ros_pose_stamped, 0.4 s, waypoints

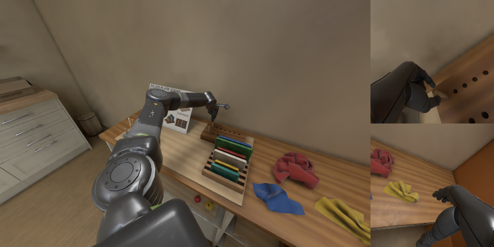R 503 -189 312, 0 0 -100, 100 0 0, 96, tips 15 -12 123, 21 106 124, 4 106 125, -13 107 122, -28 104 102. L 569 595 124, 4 3 -100, -87 -50 -5, 10, tips 15 -29 125, 15 -65 126, 6 -44 71, -10 -40 65, -21 -39 58. Base. Head 60 36. Camera 47 77 612, 40 70 -59, 86 -51 -2
right_pose: {position: {x: 0.5032, y: -0.1890, z: 0.3121}, orientation: {x: -0.707, y: -0.707, z: 0.002, w: 0.001}}
right_gripper: {position: 0.0960}
right_thumb: {thumb_x: 0.0149, thumb_y: -0.0120, thumb_z: 0.1231}
right_index: {index_x: 0.0211, index_y: 0.1056, index_z: 0.1242}
right_middle: {middle_x: 0.0039, middle_y: 0.1063, middle_z: 0.1253}
right_ring: {ring_x: -0.0125, ring_y: 0.1067, ring_z: 0.1216}
right_little: {little_x: -0.0281, little_y: 0.1044, little_z: 0.1022}
left_pose: {position: {x: 0.5693, y: 0.5947, z: 0.1238}, orientation: {x: -0.865, y: 0.501, z: -0.009, w: 0.025}}
left_gripper: {position: 0.0103}
left_thumb: {thumb_x: 0.0152, thumb_y: -0.0289, thumb_z: 0.1246}
left_index: {index_x: 0.0154, index_y: -0.0645, index_z: 0.1258}
left_middle: {middle_x: 0.0064, middle_y: -0.0439, middle_z: 0.0708}
left_ring: {ring_x: -0.0098, ring_y: -0.0404, ring_z: 0.0649}
left_little: {little_x: -0.0213, little_y: -0.0392, little_z: 0.0585}
base: {forward: 0.0000, left: 0.0000, turn_left: 0.000}
head: {pan: 1.041, tilt: 0.625}

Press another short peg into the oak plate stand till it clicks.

right_pose: {position: {x: 0.5030, y: -0.1892, z: 0.3122}, orientation: {x: -0.707, y: -0.707, z: 0.001, w: 0.001}}
left_pose: {position: {x: 0.5785, y: 0.6006, z: 0.1427}, orientation: {x: -0.865, y: 0.501, z: -0.002, w: 0.002}}
left_gripper: {position: 0.0104}
left_thumb: {thumb_x: 0.0153, thumb_y: -0.0283, thumb_z: 0.1246}
left_index: {index_x: 0.0154, index_y: -0.0641, index_z: 0.1258}
left_middle: {middle_x: 0.0064, middle_y: -0.0436, middle_z: 0.0742}
left_ring: {ring_x: -0.0098, ring_y: -0.0405, ring_z: 0.0655}
left_little: {little_x: -0.0209, little_y: -0.0391, little_z: 0.0590}
base: {forward: -0.0001, left: 0.0002, turn_left: 0.000}
